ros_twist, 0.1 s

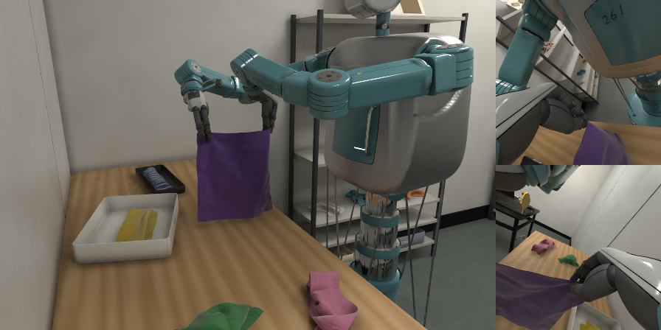R 539 -133 303, -14 23 -96, 34 93 17, 0, tips 16 41 123, 22 56 125, 4 56 125. L 344 -131 302, 0 0 -100, 77 64 0, 0, tips 13 -43 124, 21 -48 125, 3 -44 124. Base. Camera 839 913 532, -36 -89 -29, -92 38 -2

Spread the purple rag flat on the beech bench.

right_twist: {linear: {x: 0.000, y: 0.000, z: 0.000}, angular: {x: 0.00, y: 0.00, z: 0.00}}
right_gripper: {position: 0.000}
right_thumb: {thumb_x: 0.000, thumb_y: 0.000, thumb_z: 0.000}
right_index: {index_x: 0.000, index_y: 0.000, index_z: 0.000}
right_middle: {middle_x: 0.000, middle_y: 0.000, middle_z: 0.000}
left_twist: {linear: {x: 0.000, y: 0.000, z: 0.000}, angular: {x: 0.00, y: 0.00, z: 0.00}}
left_gripper: {position: 0.000}
left_thumb: {thumb_x: 0.000, thumb_y: 0.000, thumb_z: 0.000}
left_index: {index_x: 0.000, index_y: 0.000, index_z: 0.000}
left_middle: {middle_x: 0.000, middle_y: 0.000, middle_z: 0.000}
cmd_vel: {linear: {x: 0.000, y: 0.000}, angular: {z: 0.00}}
